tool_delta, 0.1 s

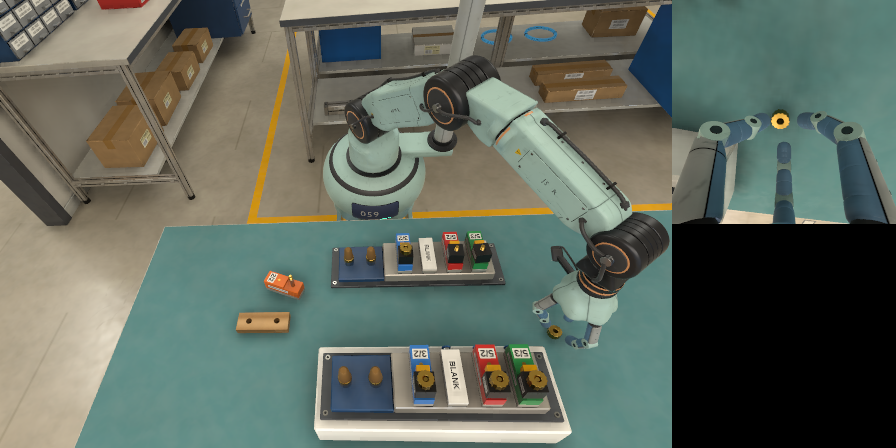R 371 721 334, 0 100 0, 95 0 -31, 37, tips 0 -27 146, 23 13 147, -23 13 147. Base. Camera 758, -6 76 65, 100 8 0

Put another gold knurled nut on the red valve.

R500500504500500498499t500500500i500500500m500500500 B500500500
